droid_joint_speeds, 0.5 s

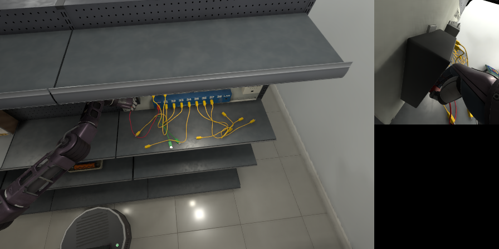R joints 105 63 -118 53 64 -70 102, 516 -621 1184, 27 -6 -96, -17 -99 2, 12, tips 11 29 104, 15 54 106, 4 53 106, -11 47 102, -23 47 91. Torso joints 837. Base. Camera -144 -757 2001, 48 -13 -87, -28 -96 -1

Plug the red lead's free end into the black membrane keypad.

[-0.03, -0.05, 0.00, -0.06, 0.00, 0.02, -0.01, 1.00, 0.001, 0.007, -0.010, -0.001, -0.008, -0.005, 0.001, -0.007, -0.003, 0.002, -0.005, -0.002, 0.000, 0.000, 0.000, 0.000, 0.000, 0.000, 0.000]
